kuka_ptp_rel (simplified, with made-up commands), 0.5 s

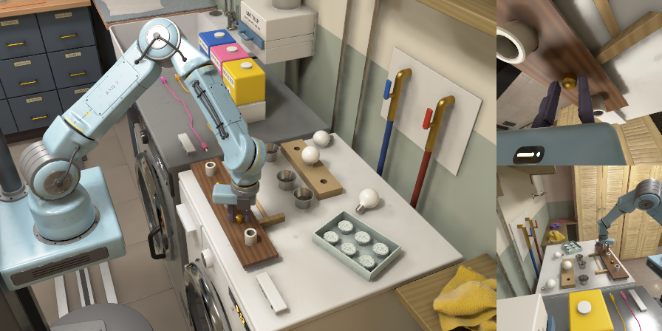R joints -12 50 -57 113 39 60 27, 477 -212 52, -1 0 -100, 88 -47 -1, 29. Torso joints 522. Base. Camera 134 -1005 883, 32 72 -61, 91 -41 0

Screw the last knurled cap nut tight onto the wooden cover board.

PTP_REL {A1 8.09, A2 -8.38, A3 16.17, A4 1.52, A5 -10.35, A6 -11.73, A7 -45.80}
